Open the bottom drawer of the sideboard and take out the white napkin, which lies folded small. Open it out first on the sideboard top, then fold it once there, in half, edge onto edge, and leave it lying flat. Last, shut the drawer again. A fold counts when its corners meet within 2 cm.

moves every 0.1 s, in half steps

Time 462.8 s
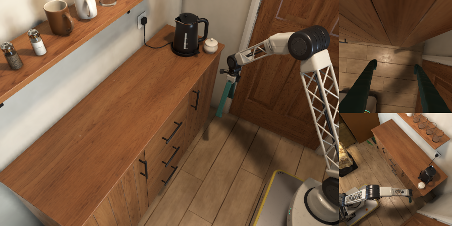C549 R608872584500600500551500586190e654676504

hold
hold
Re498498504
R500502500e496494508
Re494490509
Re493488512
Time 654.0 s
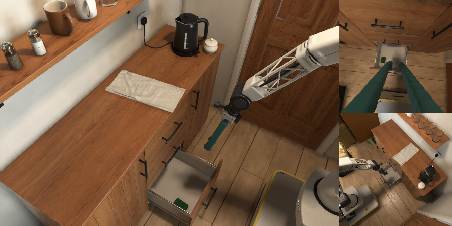C549 R564819463482598508552502585030e652610425

R527598455
R528598457
R530598455496500498500
R530598455
R530598455498498497500
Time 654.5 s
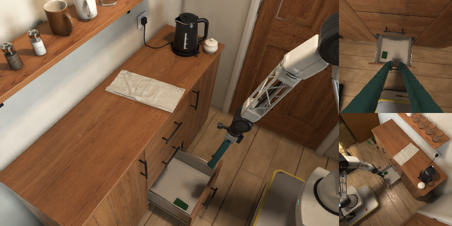C549 R572846451484599506552503585030e633620429

R530596455
R527598455498498497500
R527598455
R526598456
R523596463497498499500
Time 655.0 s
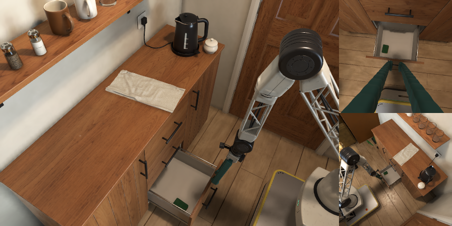C549 R579872440486599505551503586030e607637431

R519598470
R513596479
R512596485
R509594492499500498500
R504592495
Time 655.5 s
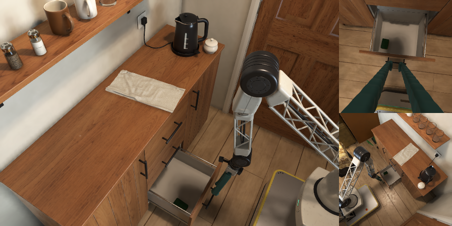C549 R582898436487599504551503586030e583663436

R501590497
R500588500
R488572508
R474550518
R461524524
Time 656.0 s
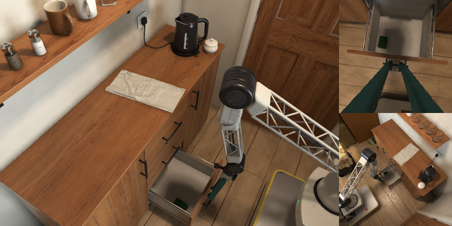C549 R579916438487599504551503586030e569685441

R458508524
R456500525501500502500
R442500532502500506500
R431500537503500508500
R419498545505500511500
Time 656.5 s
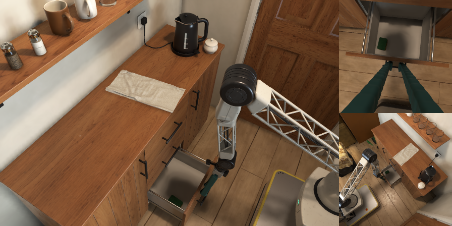C549 R566917445485599505551503586030e570685444

R409498552505500514500
R402498555505500514500
R400496556506500515500
R400496556506500515500
R402494555506500515500
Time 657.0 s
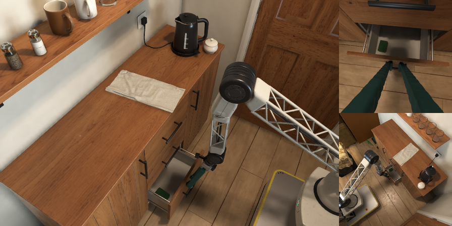C549 R543918459476597508550506586031e571687449

R400494556507500514500
R400492556508500516500
R400492556508500516500
R407492551507500514500
R416492547506498513500
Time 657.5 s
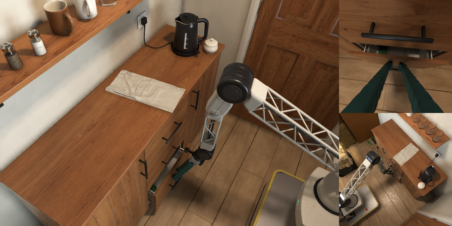C549 R521918472466593513551506586031e570691453

R434492538505498511500
R450492526506498508500
R471492515
hold
hold
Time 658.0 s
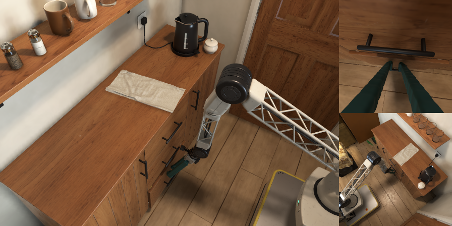C549 R514917476463592514550507586030e569693454

hold
R487494506
R484494508
R481494508
R481494508
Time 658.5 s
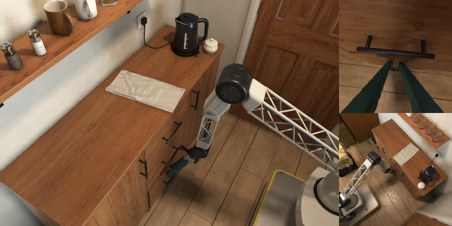C549 R513917476463592515550507586031e569693454

R482494510
R484494508
R484494508
R484494508
R481494508
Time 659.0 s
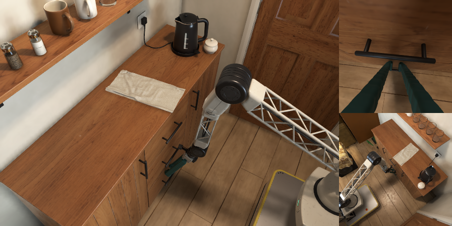C549 R511917478463592514550507586030e569694455

R483494507
R481494508
R480494509
R500500500500500500500
hold
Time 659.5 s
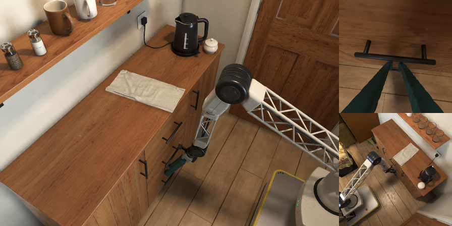C549 R510917478464592515551507586030e569694455

hold
hold
hold
hold
R514494493500500500540
R531490481500500500540
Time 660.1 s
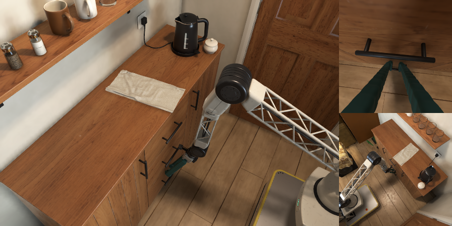C549 R512917477463592515551506586030e569693455

R552482470500500500540
R570476460500498500540
R576462456500498500540
R576452456499498498540
R573438458498498497540
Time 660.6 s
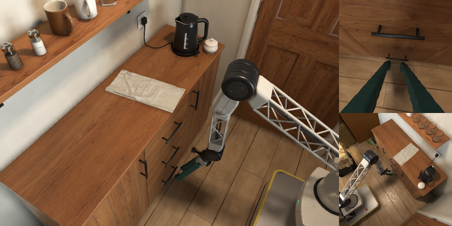C549 R530907466462591515549507587055e573684450

R571432459497498495540
R567430460498496497500
R560434464499496496500
R547448473
R531466481498498497500
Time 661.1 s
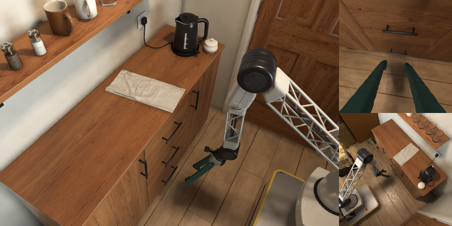C549 R546891457463592513547506588090e583666444

R515484490
hold
hold
hold
hold
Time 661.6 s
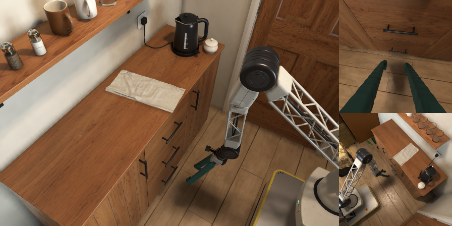C549 R547890456464592512547507588090e585664443

hold
hold
hold
hold
hold
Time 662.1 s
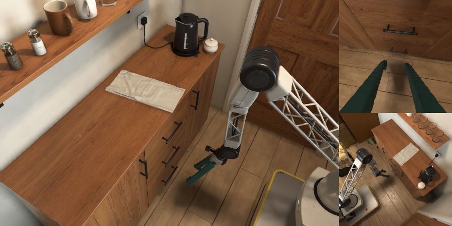C549 R547890456464593512547507588090e585664443

hold
hold
hold
hold
hold
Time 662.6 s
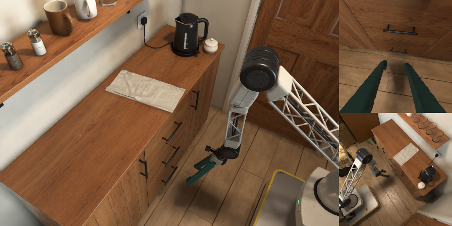C549 R547890456464593512547507588090e585664443

done
